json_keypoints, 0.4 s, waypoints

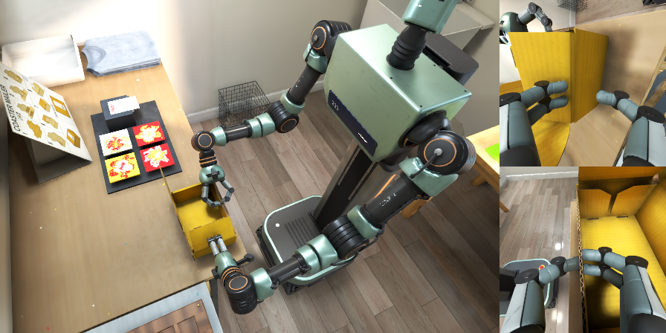R 507 -61 45, 4 79 -61, 100 -4 1, 0, tips 0 -9 128, 12 6 129, -12 6 129. L 583 87 68, -1 -78 -62, 1 62 -78, 37, tips 0 27 128, 12 -27 131, -12 -28 131. Base. Camera 700 420 1028, -30 -49 -82, -90 43 7
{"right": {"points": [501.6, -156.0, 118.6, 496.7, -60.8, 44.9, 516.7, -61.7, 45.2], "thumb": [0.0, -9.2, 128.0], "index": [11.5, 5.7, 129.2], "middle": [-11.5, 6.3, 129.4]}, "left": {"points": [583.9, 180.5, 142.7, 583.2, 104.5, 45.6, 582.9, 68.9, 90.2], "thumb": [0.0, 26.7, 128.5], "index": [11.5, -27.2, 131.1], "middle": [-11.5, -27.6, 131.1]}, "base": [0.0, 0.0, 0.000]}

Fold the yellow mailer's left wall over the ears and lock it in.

{"right": {"points": [498.7, -156.4, 108.0, 492.8, -61.5, 34.2, 512.7, -62.4, 34.1], "thumb": [0.0, 3.1, 119.6], "index": [11.5, -4.7, 124.3], "middle": [-11.5, -4.8, 123.4]}, "left": {"points": [584.0, 137.4, 162.0, 583.5, 81.5, 50.9, 583.0, 32.7, 94.8], "thumb": [0.0, 31.5, 129.5], "index": [11.5, -32.3, 130.4], "middle": [-11.5, -30.9, 130.9]}, "base": [0.0, -0.1, 0.000]}
